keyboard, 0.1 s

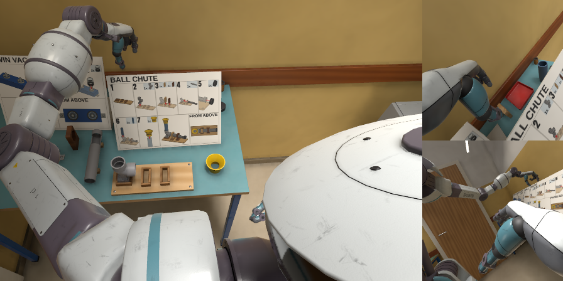R 216 804 253, -72 32 -62, -69 -37 62, 119, tips 21 -14 152, 30 130 154, 6 130 154. L -275 722 892, 6 100 5, -36 7 -93, 46, tips 22 -12 153, 22 -104 155, 8 -54 93. Base. Camera 1803, 4 81 58, 100 -5 0

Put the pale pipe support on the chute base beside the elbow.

L> a1 f20 w11 k2 q3 j1
